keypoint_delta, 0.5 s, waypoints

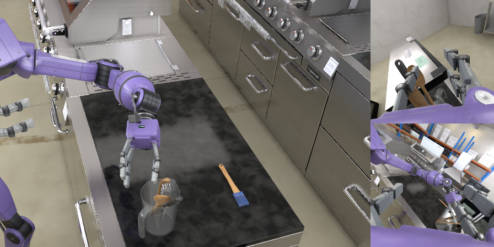R -400 745 970, 60 15 78, 79 -28 -55, 128. L -71 918 915, -1 35 -93, -99 11 6, 68. Camera 1190, 4 62 78, 100 -6 0

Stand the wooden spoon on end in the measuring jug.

L501450556468502502531495497
